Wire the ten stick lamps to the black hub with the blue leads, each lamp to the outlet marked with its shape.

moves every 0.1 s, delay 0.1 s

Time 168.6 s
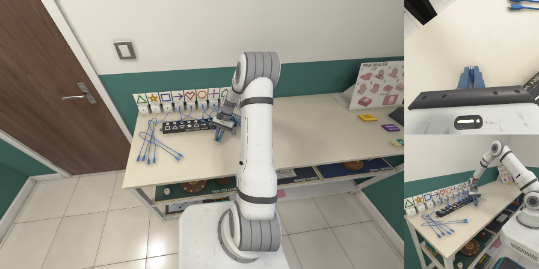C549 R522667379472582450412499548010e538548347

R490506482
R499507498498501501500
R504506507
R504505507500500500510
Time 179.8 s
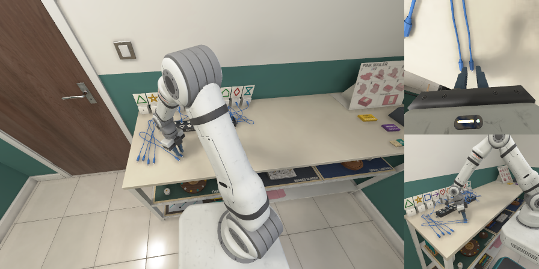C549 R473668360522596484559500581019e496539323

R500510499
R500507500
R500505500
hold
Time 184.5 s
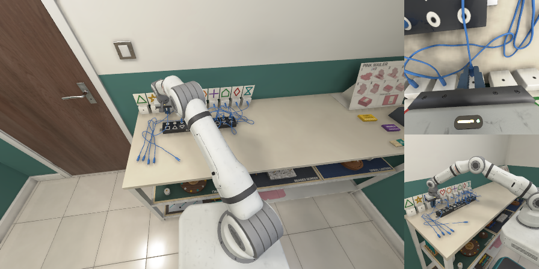C549 R445664439497596526401500487010e490571349

R499500513
R499501511
R499500508
R499499506
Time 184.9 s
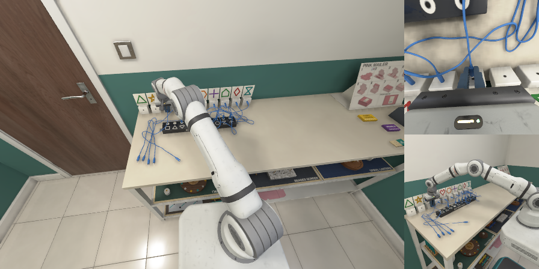C549 R444664443497597526401500487010e490576351

R499500507
R500500509501500500500
R499500511
R499500514503500501500
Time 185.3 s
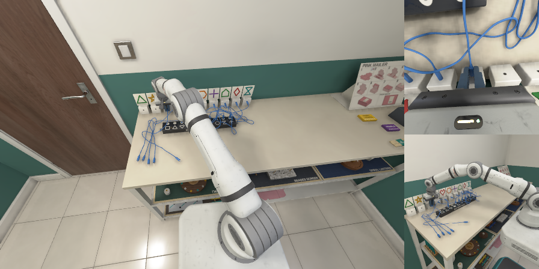C549 R443664445497597525401501487010e489580354

R499500514
hold
hold
R500500505502500501500
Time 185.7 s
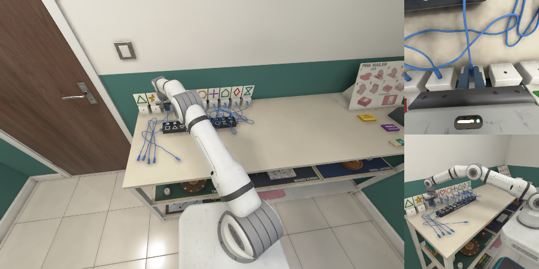C549 R443664446497597525401500487010e489581354

R501500499501500500500
R501500498
hold
hold
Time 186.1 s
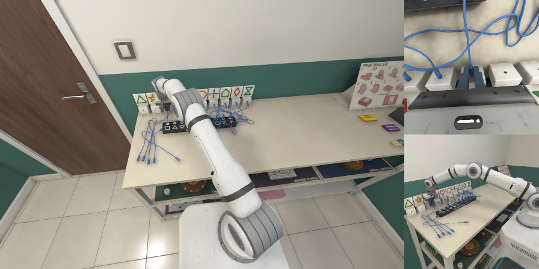C549 R444664445497596526401500487010e490579353

R501500498499500500510
R501500498499500500509
hold
hold
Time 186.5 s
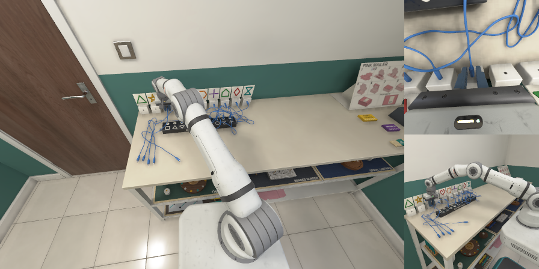C549 R444664445497597526401500487020e490579353

R500498500
R501486499499500500500
R501472495498498499500
R503458487493494496500
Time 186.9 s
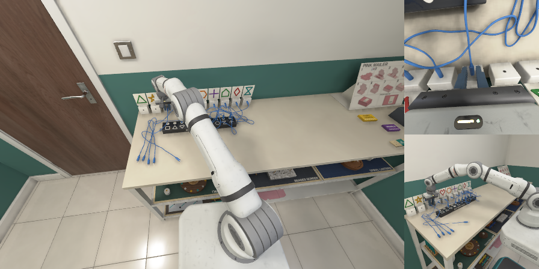C549 R444659444497597524401500486019e490577352

R505453477488491493500
R508460463485489491500
R511470450484488491500
R512480441484488492500
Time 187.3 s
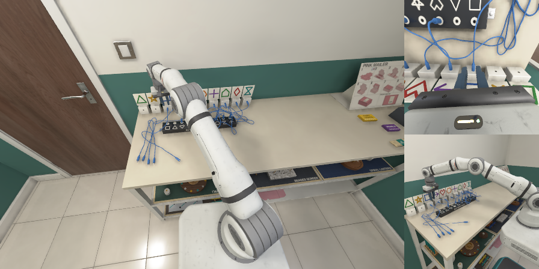C549 R447644431505600507404507471019e491569348

R513487438485489492500
R514493436486489492500
R515496435486490493500
R515499435487490493500
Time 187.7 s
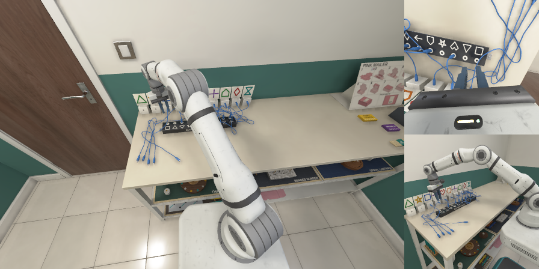C549 R452639407515598489411509456019e492554338

R515501435487490493500
R514504435486490492500
R514506436486490492500
R514512438485489492500
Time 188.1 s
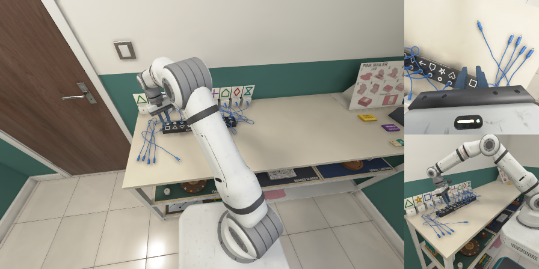C549 R458641381527593475419509442019e493545329

R514518441484488491500
R513530451483487491500
R510539463483487491500
R508543477486490493500
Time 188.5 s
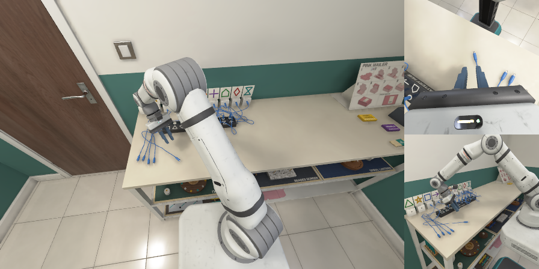C549 R463651362543582462431503428019e487547328

R505539488491494495500
R503524496496497497500
R501509499
R500500500500500500500
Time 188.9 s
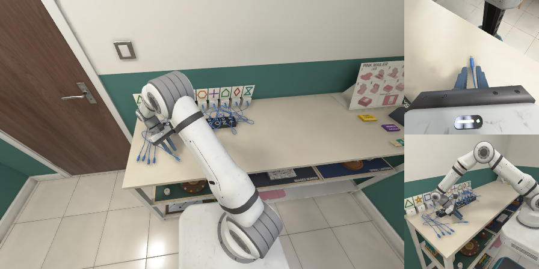C549 R465662358550576458435500424019e482555331

hold
hold
R507504494
R514508488500499500500
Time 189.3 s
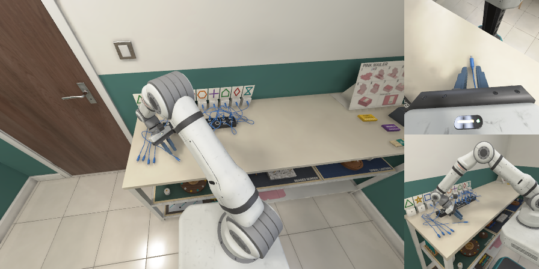C549 R465662358549576458435500424019e483554331

R515514487
R510517491
R505517495
R502513498
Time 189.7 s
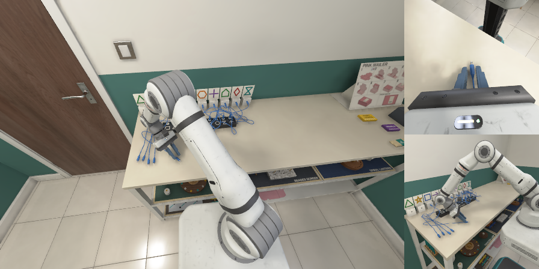C549 R470668354550576459436500423019e483554331

R500509500
R499507500500499501500
hold
R500503500500500500481
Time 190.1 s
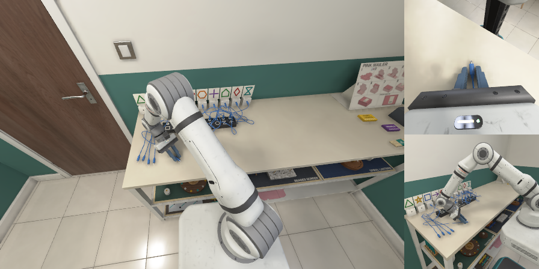C549 R470671354550577459436500423020e482556332

hold
hold
hold
hold
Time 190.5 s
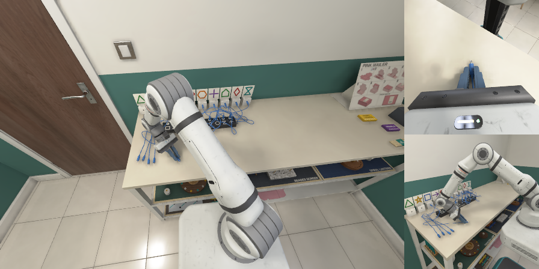C549 R470671354550576458436500423010e482556332

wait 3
R500489500501500502500
R500474501503502505500
R500459502506505513500
R499454504509509521500
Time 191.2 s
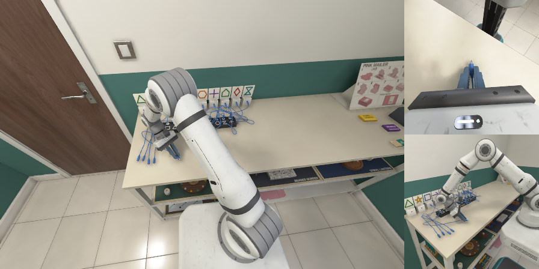C549 R470662354542581460434498425010e488547328

R497457509513511526500
R495463515515513527500
R492470521516514526500
R490475527517514525500
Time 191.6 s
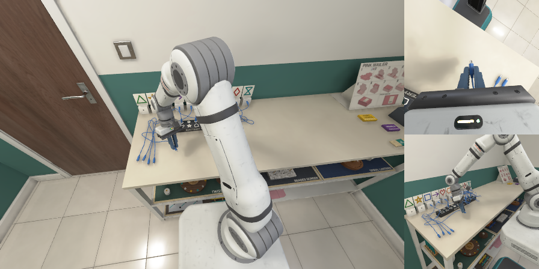C549 R468648359509595471426487434010e502533319

R488481533518514523500
R486485539520515521500
R484489545521515519500
R483492548521515517500
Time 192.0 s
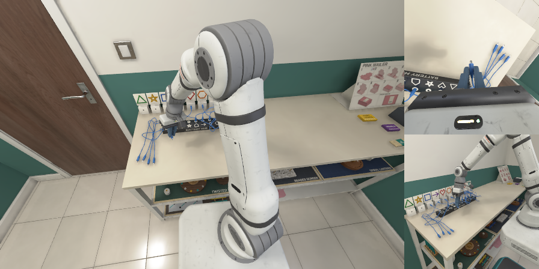C549 R463641372475597498419478445010e513525311

R482494551522515514500
R481497552523516511500
R481501551523516507500
R481504549522517505500
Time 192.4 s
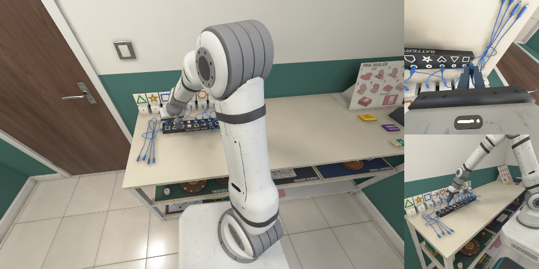C549 R455639395462584538412479458010e512526314

R483508546522518501500
R485514540522520497500
R488523529520519492500
R492533516515517489500
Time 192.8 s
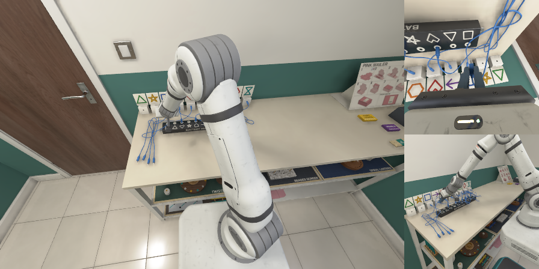C549 R450644412478570568403491478010e500535320

R495532506509511492500
R498524500
R499511499
hold
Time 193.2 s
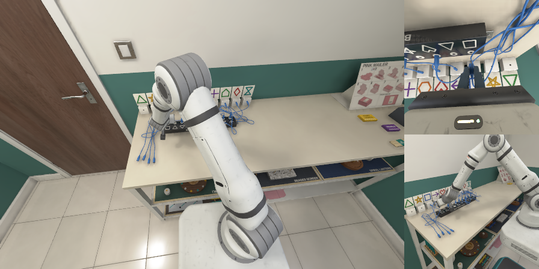C549 R449654413490565575401500487010e492542324

hold
hold
hold
R500505499
R501509499
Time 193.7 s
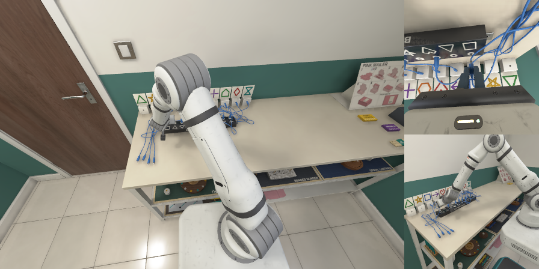C549 R449655413490565575401500487010e491542325

R501511499
R499508500
R495504502
R491501504
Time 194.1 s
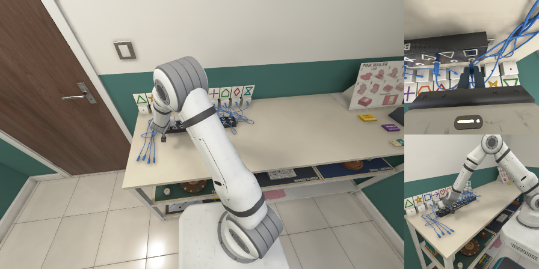C549 R449658413490565575401500487010e490544326

R490500504
R489500504
R489499505
R490499504
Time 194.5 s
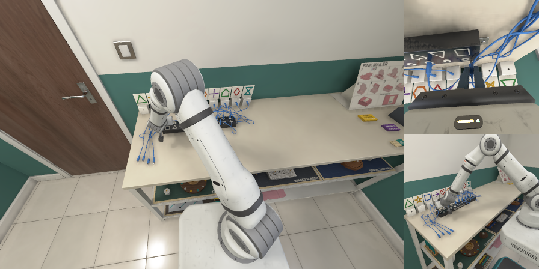C549 R445658415490565575401500487010e488546327

R499497500
R509494495
R515491494
R515490494
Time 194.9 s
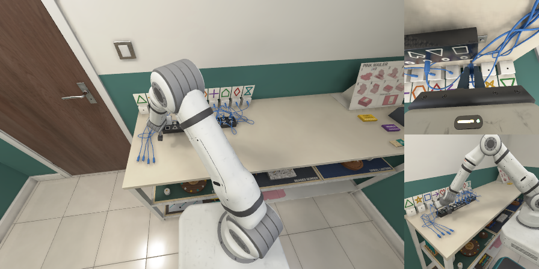C549 R446656414490565575401500487010e489544326

R510493496
hold
hold
hold
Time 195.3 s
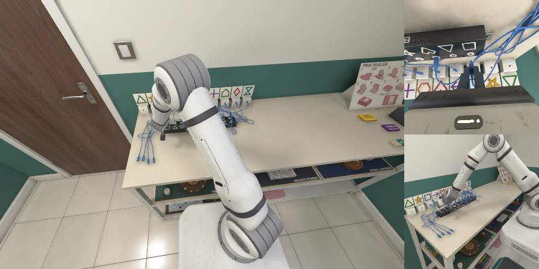C549 R449654413490565575401500487010e491542325

R500504500
R501508500
R501510500
R500508500
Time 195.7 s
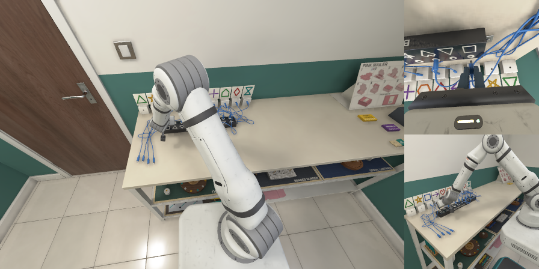C549 R449657413490565575401500487010e491544326

R500506499
R500507499
R500508500
R500510500499500499500
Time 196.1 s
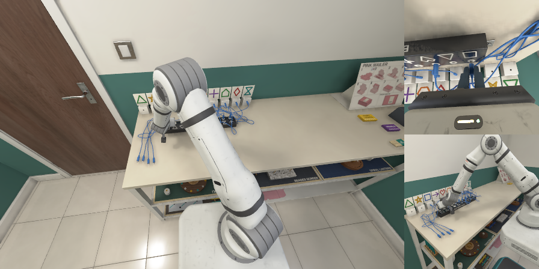C549 R449659413490565576401500487010e489545327

R500512500498500499500
R501514500497500499500
R501513500
hold
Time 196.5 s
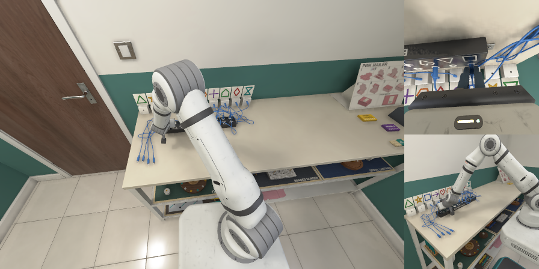C549 R448661413490565575401500487010e488546328

hold
R501505500498500500500
R501500500499500500500
R501499500
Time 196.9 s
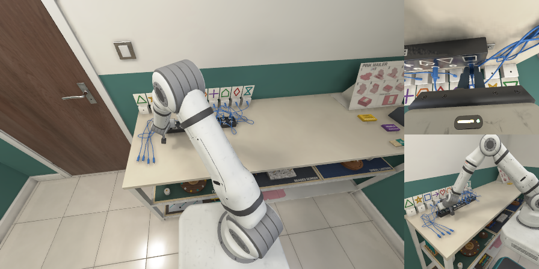C549 R449661413490565575401500487010e489546328

hold
hold
R501499500501500500510
R501499500501500500509
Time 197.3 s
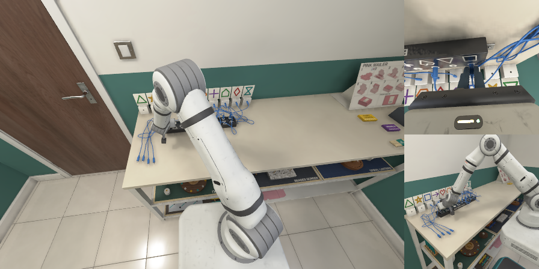C549 R449661413490565575401500487010e489546327

hold
hold
hold
hold
R500495496498500501500
